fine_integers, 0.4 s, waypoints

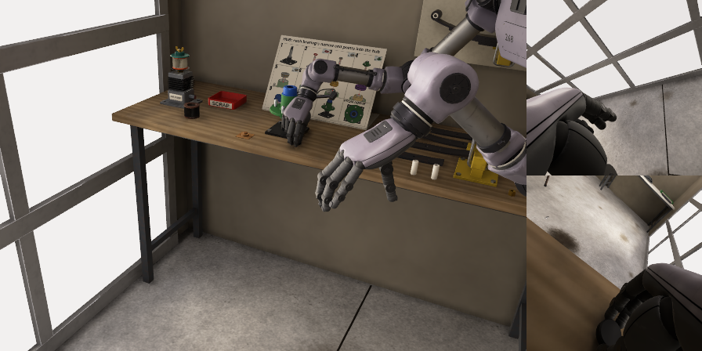R 532 -394 16, 6 -3 -100, 58 82 1, 27, tips 15 25 124, 22 68 126, 5 67 126, -11 40 66, -27 38 60. L 593 425 255, 0 0 -100, -100 0 0, 96, tips 15 12 123, 26 -105 124, 5 -106 125, -16 -106 122, -40 -102 103. Base. Camera 846 1126 644, -12 -89 -44, -99 11 4
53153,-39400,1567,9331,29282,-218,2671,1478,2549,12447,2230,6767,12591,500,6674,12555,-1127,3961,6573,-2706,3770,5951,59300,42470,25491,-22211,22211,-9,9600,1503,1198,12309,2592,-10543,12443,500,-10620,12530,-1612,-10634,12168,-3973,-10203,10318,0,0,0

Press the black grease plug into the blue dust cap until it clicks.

52931,-39575,1567,9339,29291,-283,1090,1569,3603,12173,2227,6434,12406,500,6458,12376,-1127,3961,6273,-2707,3772,5603,59236,42462,25530,-22213,22213,-5,9600,1501,1197,12309,2592,-10543,12444,500,-10620,12530,-1612,-10634,12168,-3972,-10203,10318,2,14,10
